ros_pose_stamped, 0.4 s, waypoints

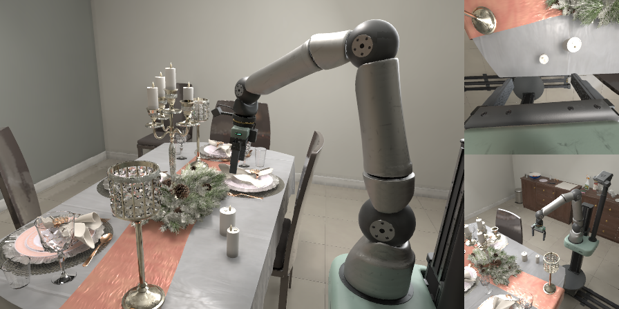R 437 -203 337, 11 1 -99, 5 -100 0, 110. Base. Camera 209 733 680, 24 -92 -31, -97 -26 2
pose: {position: {x: 0.4369, y: -0.2027, z: 0.3371}, orientation: {x: -0.998, y: -0.023, z: -0.054, w: 0.002}}
gripper: {position: 0.1100}
base: {forward: 0.0000, left: 0.0000, turn_left: 0.000}

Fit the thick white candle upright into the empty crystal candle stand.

pose: {position: {x: 0.4735, y: -0.2981, z: 0.2253}, orientation: {x: -0.997, y: -0.031, z: -0.076, w: 0.001}}
base: {forward: 0.0000, left: 0.0001, turn_left: 0.000}
